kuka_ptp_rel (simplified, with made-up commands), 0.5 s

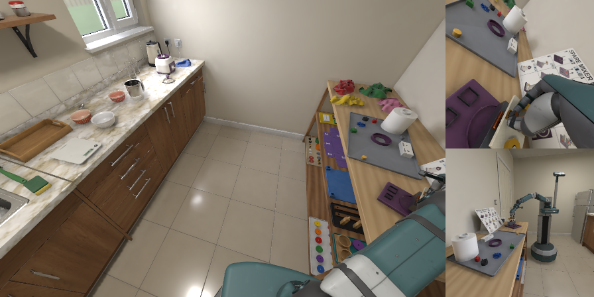R joints 50 63 49 30 -11, 571 -590 130, -6 -10 -99, 75 -66 2, 2, tips 16 35 124, 16 59 125, 6 45 62. Torso joints 686. Base. Camera 19 190 780, 69 15 -71, 21 -98 0

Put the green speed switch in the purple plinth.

GRIP(7.3)
SET_thumb({thumb_x -1.3, thumb_y -3.8, thumb_z 0.0})
SET_index({index_x -0.7, index_y 3.4, index_z 0.0})
SET_middle({middle_x 0.0, middle_y -1.0, middle_z 5.5})
